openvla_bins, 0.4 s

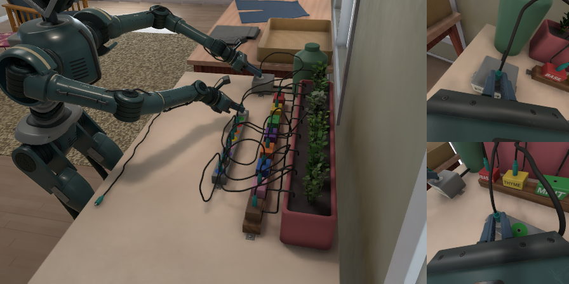R 103 -131 1530, 77 24 59, 43 48 -76, 12. L 198 -306 1743, 85 46 24, -6 55 -83, 12. Base. Camera 780, -3 -84 -54

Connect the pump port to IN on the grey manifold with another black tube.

128 131 130 128 128 128 1 129 133 132 127 126 130 0 128 128 128
